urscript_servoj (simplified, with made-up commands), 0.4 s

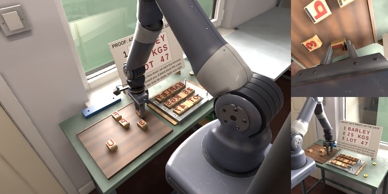R joints -2 54 96 0 30 -79, 477 18 30, -1 0 -100, 99 -16 -1, 39. Torso joints 507. Base. Camera -56 364 621, 63 -46 -63, -64 -77 -8
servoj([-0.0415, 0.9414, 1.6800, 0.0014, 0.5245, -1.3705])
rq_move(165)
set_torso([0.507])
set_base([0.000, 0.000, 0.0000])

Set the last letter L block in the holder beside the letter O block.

servoj([-0.0187, 0.8225, 1.7210, -0.0024, 0.5952, -1.2829])
rq_move(188)
